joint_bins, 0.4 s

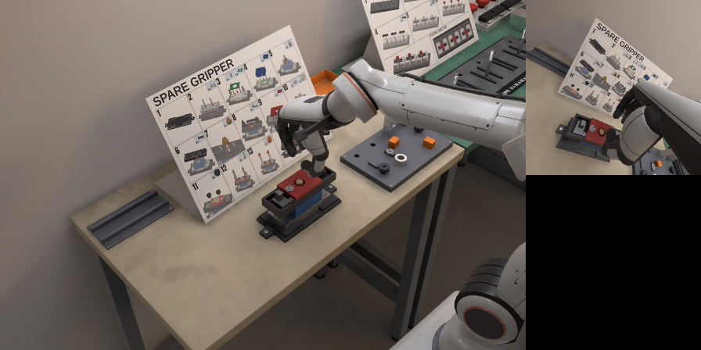R joints -12 -25 122 -32 53 14, 503 61 146, 6 -1 -100, 99 -14 6, 14, tips 25 42 155, 24 92 156, 9 62 105, -14 57 94, -31 55 85. Torso joints 345. Base. Camera -169 690 942, 58 -46 -67, -65 -76 -4

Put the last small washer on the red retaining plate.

129 130 129 86 152 186 26 128 128 128 128 128 128 128 128 128 128 128 128 128 128 128 128 128 128 128
